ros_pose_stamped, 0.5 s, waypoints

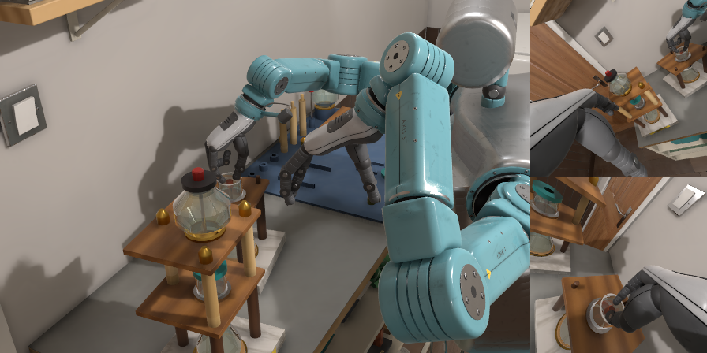R 582 -74 223, 0 0 -100, 87 48 0, 6, tips 15 32 124, 15 61 125, 7 44 70. L 341 269 401, 0 0 -100, -100 0 0, 96, tips 15 12 123, 21 -106 124, 4 -106 125. Base. Camera 280 1045 878, 17 -85 -50, -98 -17 -6
right_pose: {position: {x: 0.5822, y: -0.0741, z: 0.2232}, orientation: {x: 0.508, y: 0.862, z: 0.001, w: 0.002}}
right_gripper: {position: 0.0060}
right_thumb: {thumb_x: 0.0154, thumb_y: 0.0317, thumb_z: 0.1237}
right_index: {index_x: 0.0155, index_y: 0.0614, index_z: 0.1245}
right_middle: {middle_x: 0.0068, middle_y: 0.0438, middle_z: 0.0702}
left_pose: {position: {x: 0.3407, y: 0.2688, z: 0.4012}, orientation: {x: 0.708, y: -0.706, z: 0.000, w: 0.002}}
left_gripper: {position: 0.0960}
left_thumb: {thumb_x: 0.0152, thumb_y: 0.0120, thumb_z: 0.1231}
left_index: {index_x: 0.0212, index_y: -0.1057, index_z: 0.1242}
left_middle: {middle_x: 0.0041, middle_y: -0.1062, middle_z: 0.1253}
base: {forward: 0.0000, left: 0.0000, turn_left: 0.000}

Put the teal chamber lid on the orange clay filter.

right_pose: {position: {x: 0.5820, y: -0.0741, z: 0.2450}, orientation: {x: 0.508, y: 0.862, z: 0.001, w: 0.001}}
right_gripper: {position: 0.0007}
right_thumb: {thumb_x: 0.0158, thumb_y: 0.0338, thumb_z: 0.1239}
right_index: {index_x: 0.0159, index_y: 0.0606, index_z: 0.1246}
right_middle: {middle_x: 0.0064, middle_y: 0.0435, middle_z: 0.0704}
